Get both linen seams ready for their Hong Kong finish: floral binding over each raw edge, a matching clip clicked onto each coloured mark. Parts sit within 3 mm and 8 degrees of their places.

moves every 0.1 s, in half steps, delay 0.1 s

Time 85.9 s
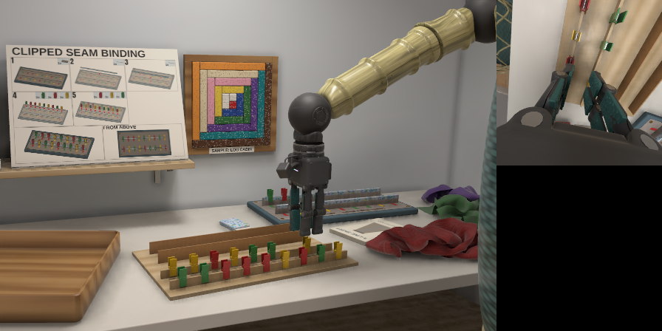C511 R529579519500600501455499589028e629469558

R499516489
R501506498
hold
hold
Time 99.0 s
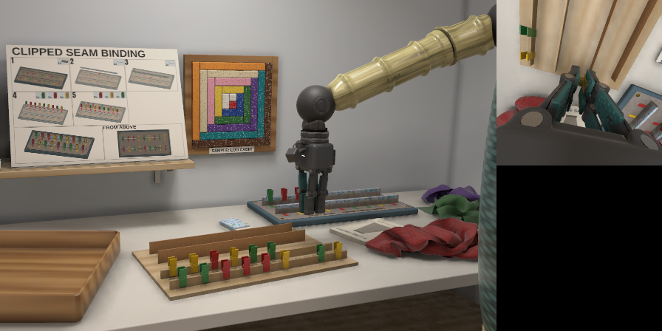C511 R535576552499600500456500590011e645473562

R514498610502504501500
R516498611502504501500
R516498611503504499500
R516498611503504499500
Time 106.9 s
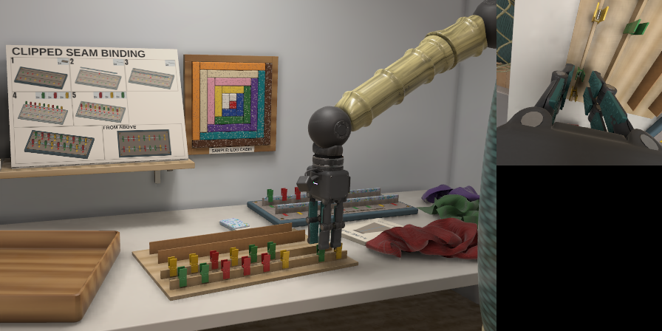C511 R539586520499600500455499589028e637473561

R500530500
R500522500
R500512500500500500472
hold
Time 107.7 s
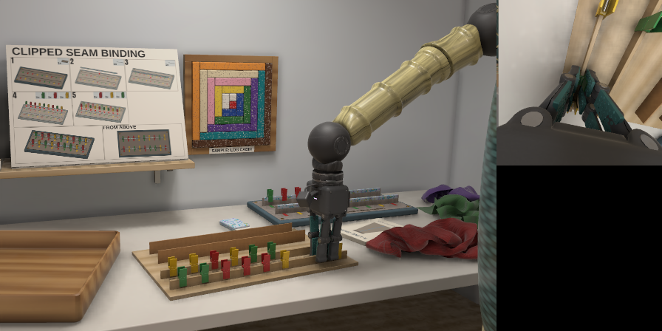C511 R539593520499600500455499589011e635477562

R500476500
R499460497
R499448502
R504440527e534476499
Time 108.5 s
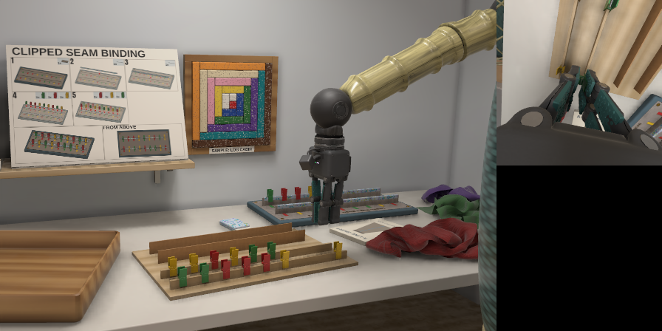C511 R541576535499600500455500589011e646470561

R519496631
R519498631502504501500
R519498631
R519500631502504501500
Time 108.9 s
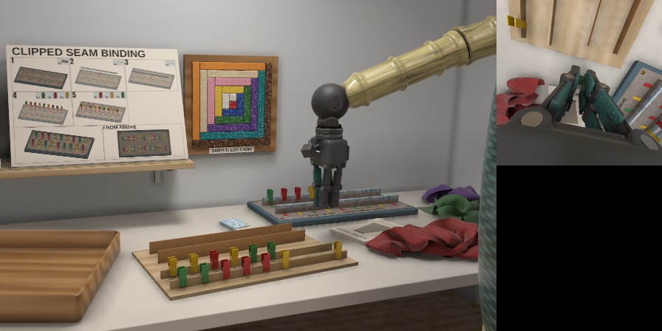C511 R545575564500600500458500591011e656473563

R519500631
R519498633503504499500
R519498633
R517500630504504501500
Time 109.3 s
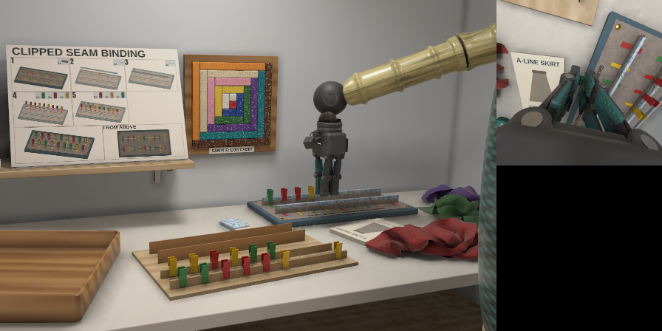C511 R550574596500600499460501592011e659479564

R519500631504504501500
R519496631
R516498628503502499500
R514504616
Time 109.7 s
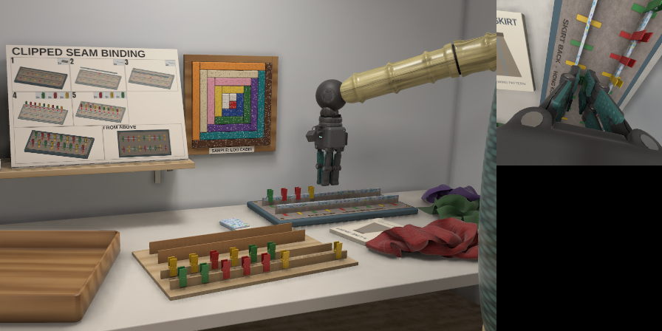C511 R554574621499600500462500593011e657484566

R512512597
R507518566504502501500
R503520535
R498514512
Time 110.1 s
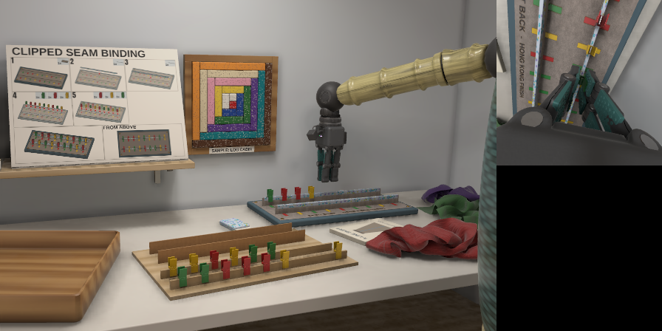C511 R557577639499600500464500593011e649491566

hold
hold
hold
R501510498
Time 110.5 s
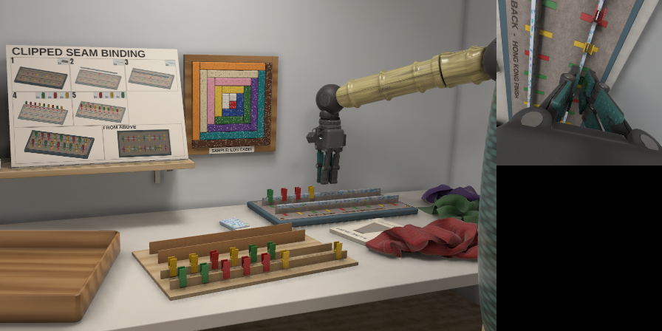C511 R557578640499600501463499593011e648492567

R501520498
R501526498
R501524498
R501520498
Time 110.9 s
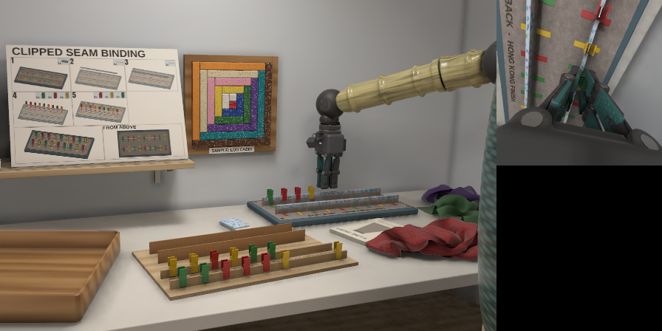C511 R557582640499600501463499593011e648494567

R498516499
R498516499
R498518499
R500518500
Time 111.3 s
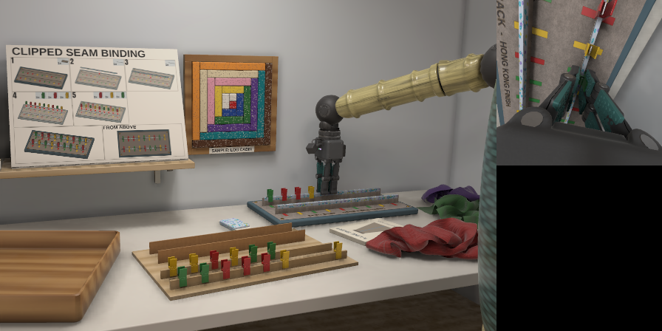C511 R557586640499600501463499593011e648496567

R501516498
R501518498501500498500
R501522498
hold
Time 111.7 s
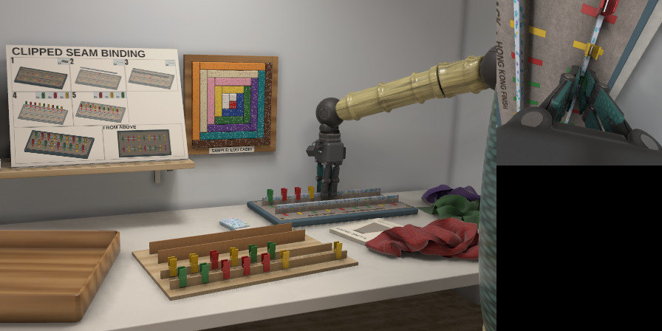C511 R557588640499600502463498593011e647498567

hold
R500514500
R500508500
R500502500
R500500500500500500517
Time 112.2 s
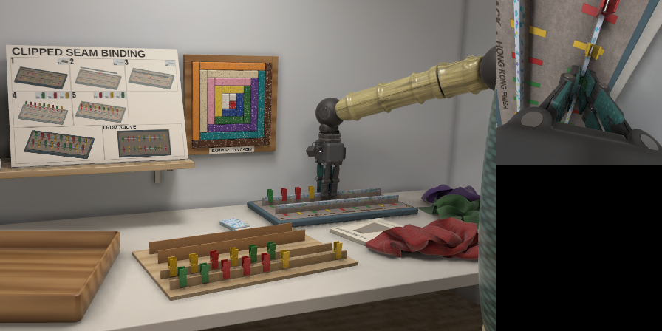C511 R557588640500600501463499593011e647498567

R500498500
hold
hold
R499496497
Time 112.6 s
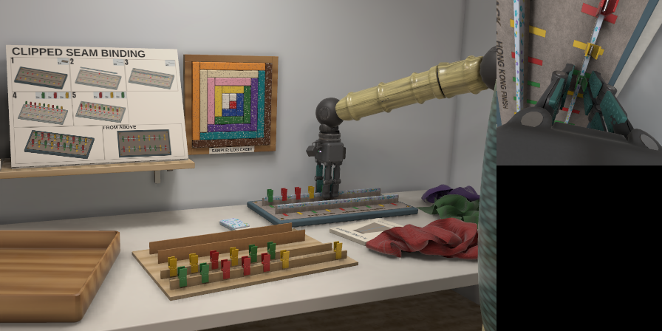C511 R557588640499600501463499593028e648498567

R499488497
R500476500
R500462500
R499456496
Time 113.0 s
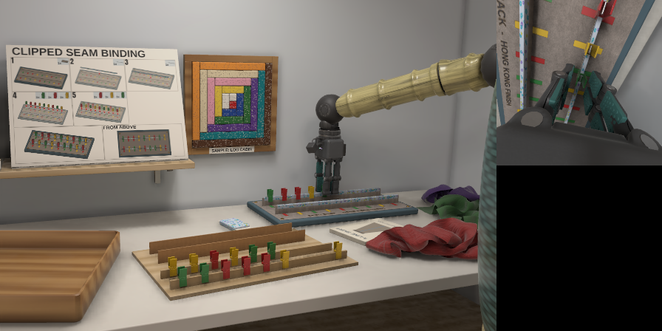C511 R557584640499600501463499593028e648496567

R498460474
R494466447
R493476415501498498500
R491488389
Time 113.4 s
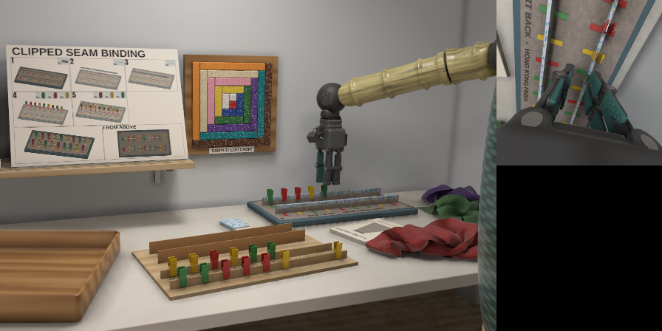C511 R556576632499600502463498593028e652490566

R490496374498496499500
R491498370
R491502370497498501500
R491502370497496501500
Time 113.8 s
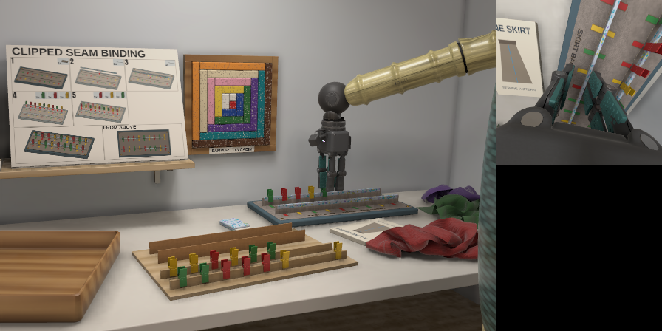C511 R554576602499600502461498592028e662480565

R489502370
R489502370498496499500e501486496
R489504370498496499500
R489502370498496499500
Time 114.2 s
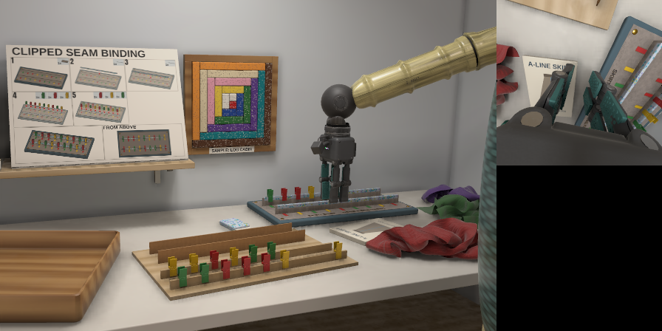C511 R552576578499600502459498591028e664476564

R490502368496496499500
R487502369
R488502372498496499500
R490504374
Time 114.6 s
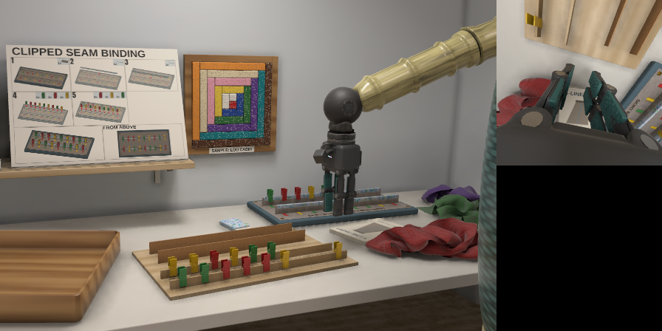C511 R550577550500600501456499590028e661472563

R490512385
R491520406e461508502
R494526441e472516503
R497526472
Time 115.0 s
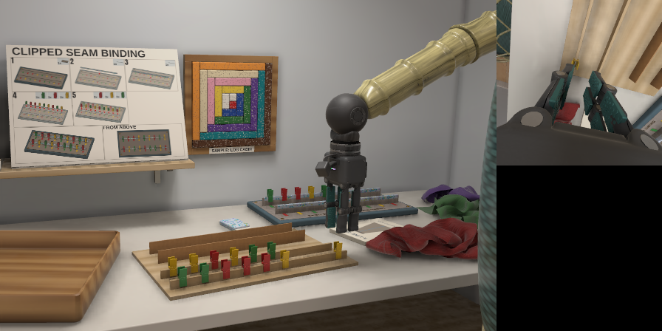C511 R549580528500600502455499589028e652470562

R498516489
R499506496
hold
hold
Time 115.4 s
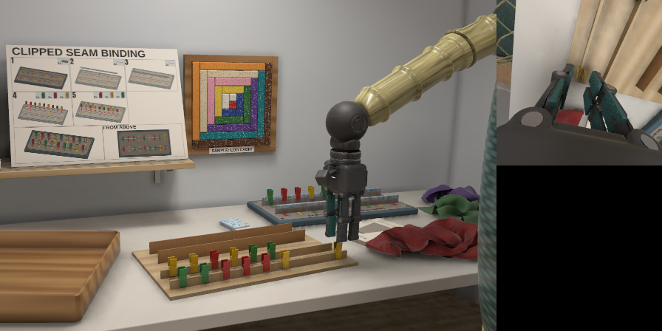C511 R548583525500600501455499590028e649471562

hold
hold
R500506500500498500500
R500516500
R500528500
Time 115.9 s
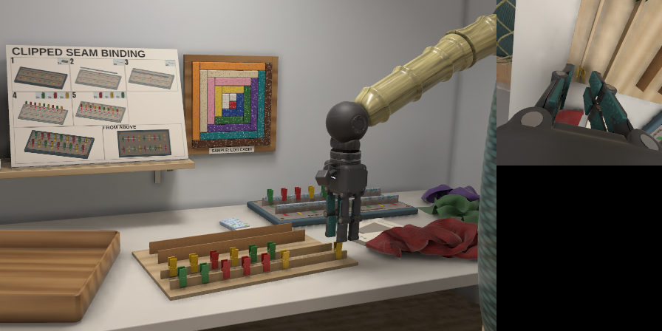C511 R548583525500600501455499589028e649472562

R498534499
R498534499
R500528500
R500520500
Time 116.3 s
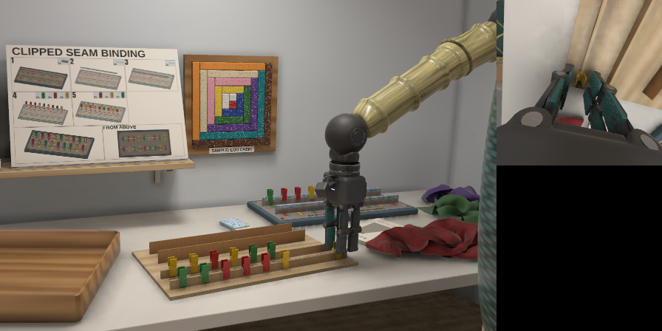C511 R548590525500600501455500589028e647475563

R501512498500500500472
hold
hold
R500500500
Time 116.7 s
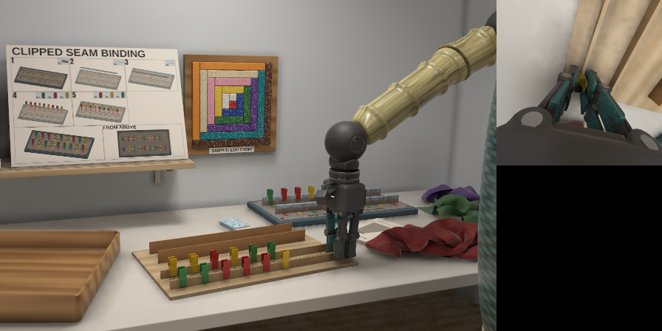C511 R548593525500600501455499589011e646477563

R500498500
R500490500
R500478500
R500460500
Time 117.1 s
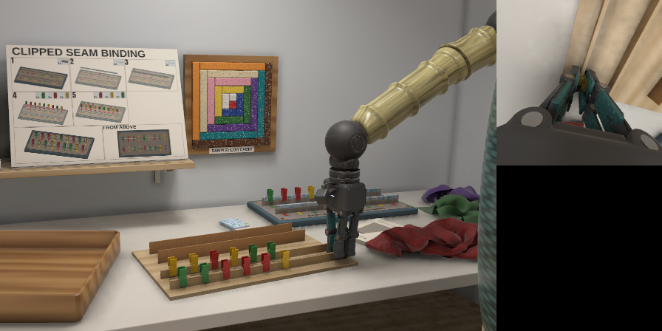C511 R548592525500600501455499589011e646477563

R501448504
R504440527
R507442555
R514456591498502499500
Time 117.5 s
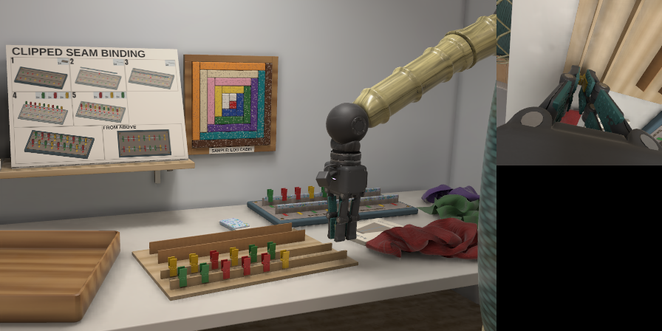C511 R549582528500600501454499589011e651471562

R518476616
R520490629500504500500e555520506
R519496631502504501500
R519498631502504501500
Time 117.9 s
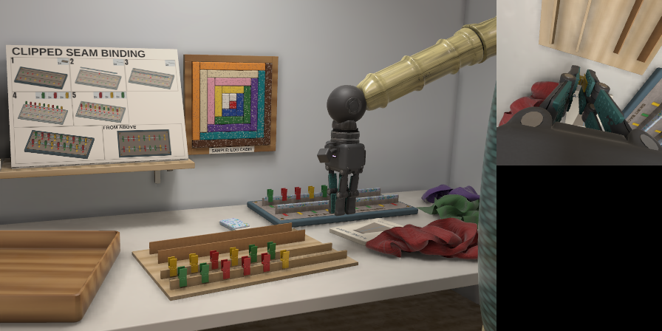C511 R552575551500600499456501590011e663471562

R520500629
R520500629504504499500
R519498631504504499500
R519498631502504501500
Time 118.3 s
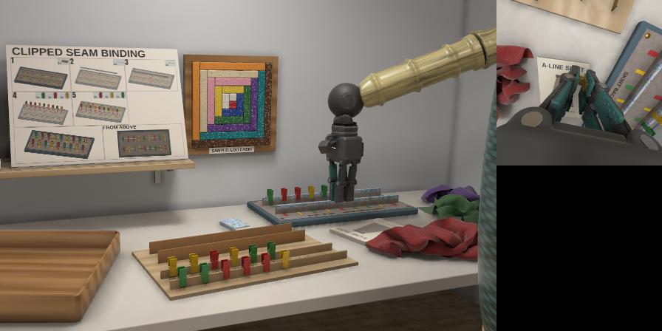C511 R557575579500600500458500591011e668476563

R517498630502504501500
R517498630
R518498628503502499500
R518498628504504499500
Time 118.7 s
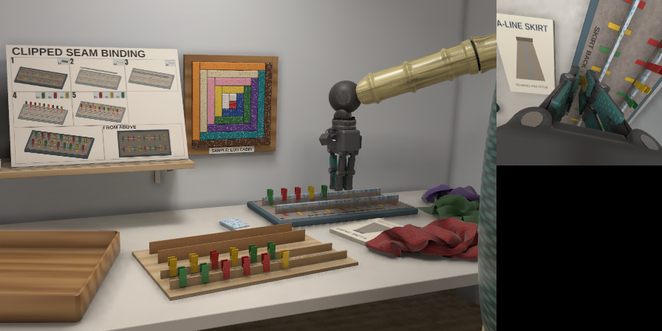C511 R561574608499600500461500592011e668481565

R518500628
R516506615
R512510597502502501500
R507516566
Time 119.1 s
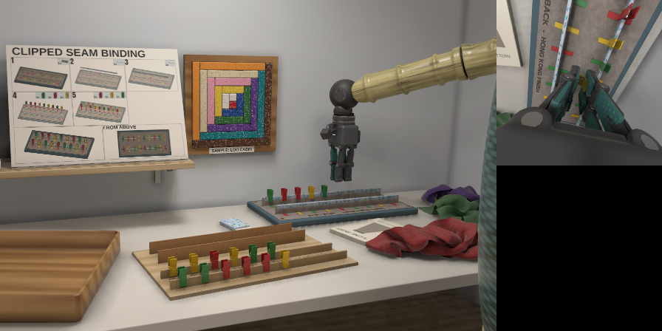C511 R566575634499600500462500593011e660488566

R503520535
R500514513
hold
hold
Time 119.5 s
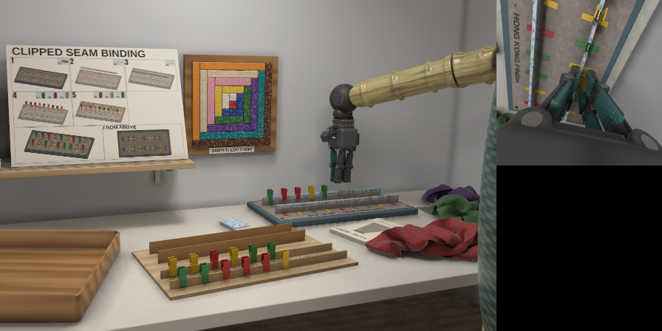C511 R567578644499600500463499593011e656492567

hold
R499510497
R499520497
R499524497
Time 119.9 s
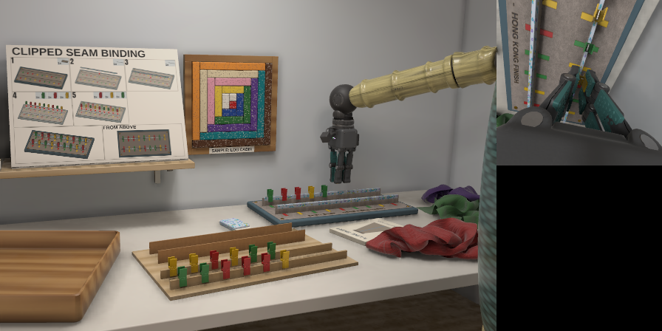C511 R567579644499600501463499593011e655493567

R498522499
R498520499
R500518500
R501516498
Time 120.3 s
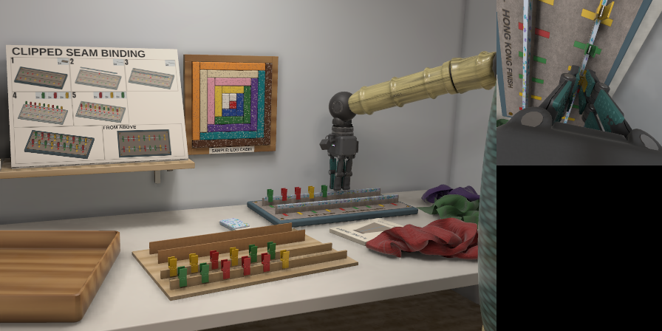C511 R567584644499600501463499593011e655495567

R499516497
R498518499
R498518499
R499518497
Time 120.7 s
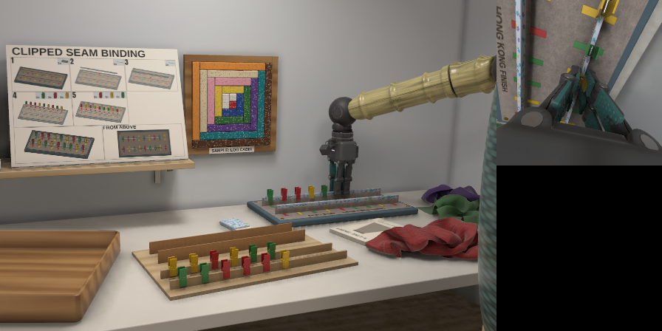C511 R567588644499600501463499593011e654497567

R499522497501500498500
hold
hold
R500514500
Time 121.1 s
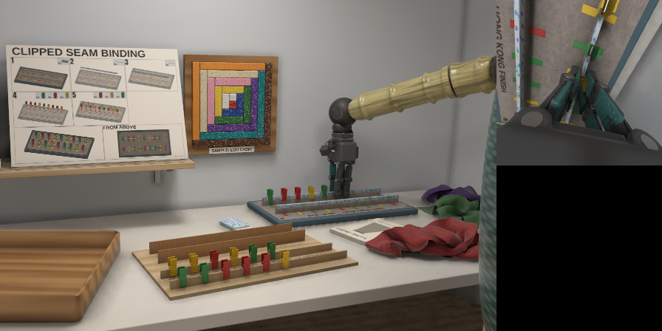C511 R567588644499600501464499593011e654498567

R500508500
R498502499
R498498499500500500517
hold
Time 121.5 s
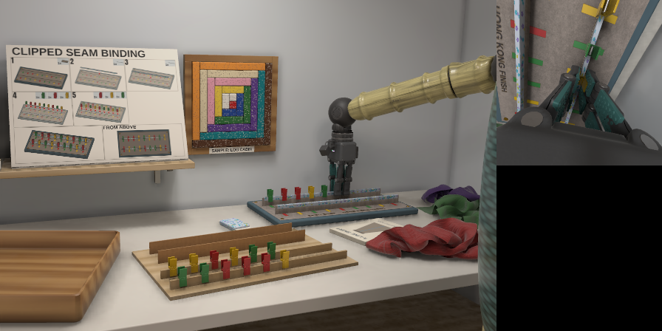C511 R567588644500600501463499593011e654497567

hold
hold
R501496498
R501486498
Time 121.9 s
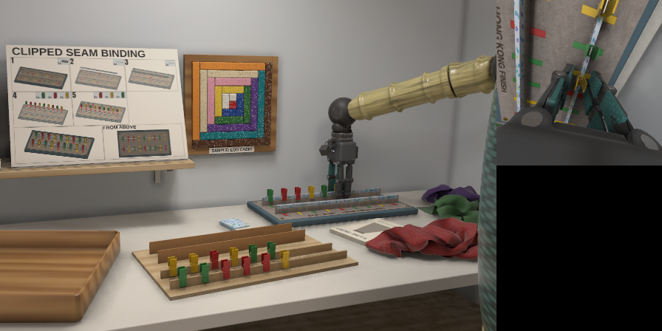C511 R567588644500600501463499593028e654497567

R500476500
R498464499
R497458495
R489458475
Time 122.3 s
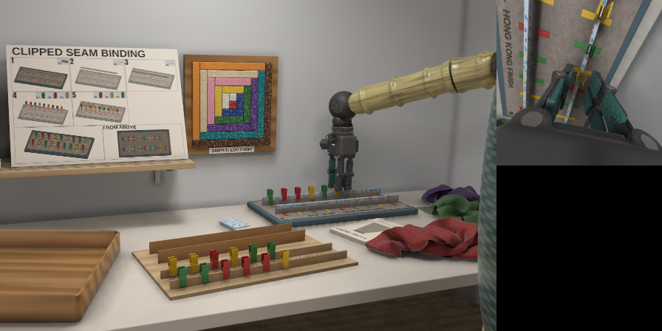C511 R567582644499600501463499593028e655495567

R479464449
R465478415500498500500
R454488392
R448496379498498499500
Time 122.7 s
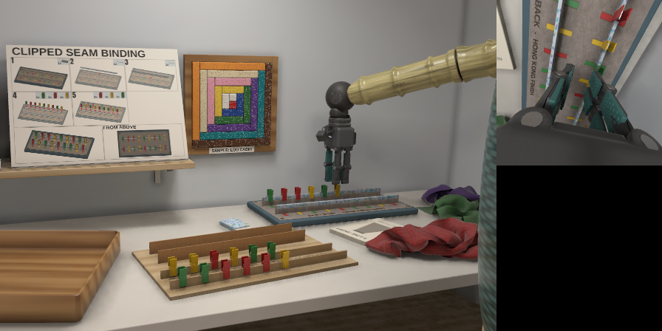C511 R560576627499600502463498593028e659486566

R447498377498498499500
R448502373498498499500
R447502375498496499500
R447502375
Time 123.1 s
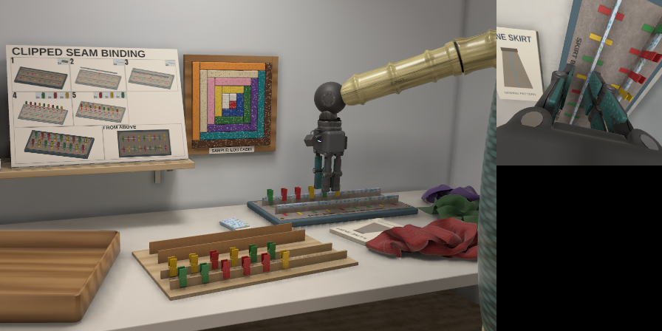C511 R549576600500600502461498592028e657480565

R447502375498498499500
R447502375498496499500
R447504375
R447502375497498501500
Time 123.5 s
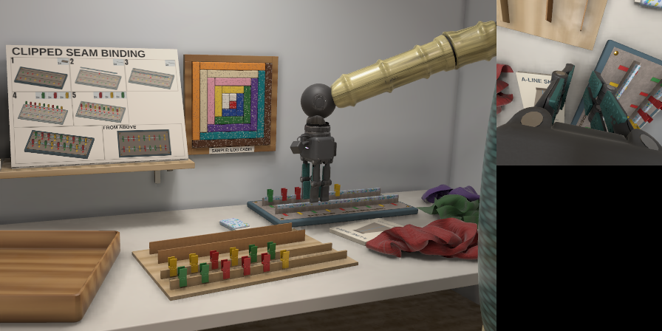C511 R538576573500600501459499591028e649475563

R447502375499496502500
R447502375
R447502375498498499500e434494488
R447502377498498499500
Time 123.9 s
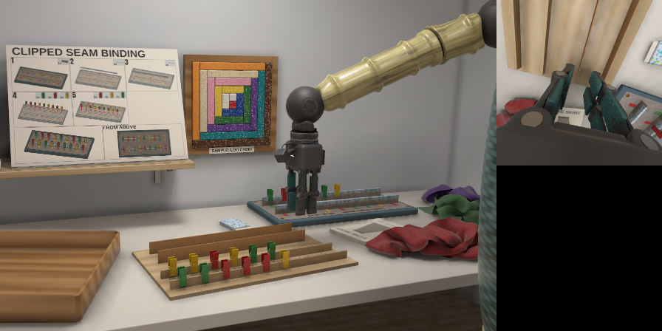C511 R528577550500600502457498590028e640472561

R447502377
R447500377497496501500
R448502377
R455512390
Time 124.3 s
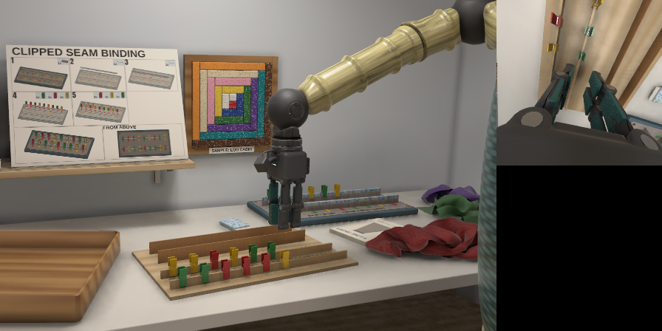C511 R516577523500600501455499589028e623470557

R461518409
R476524439
R487526468
R497516491
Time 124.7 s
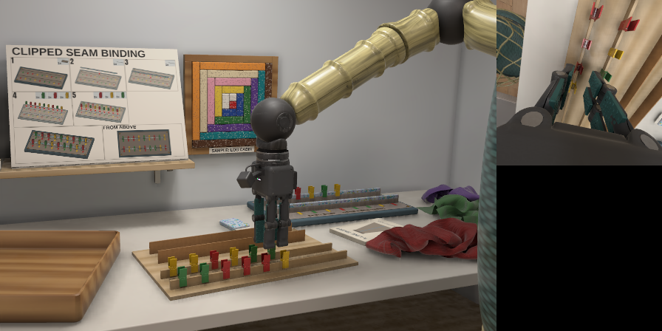C511 R509582506500600501455499589028e608471552

R499506497
hold
R500500500
hold
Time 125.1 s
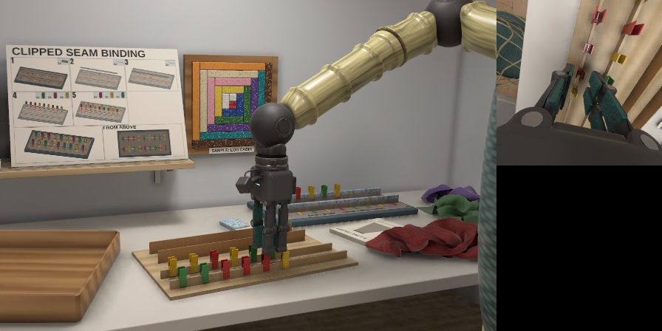C511 R509583505499600500455500589028e607472551

hold
R502500501
hold
hold
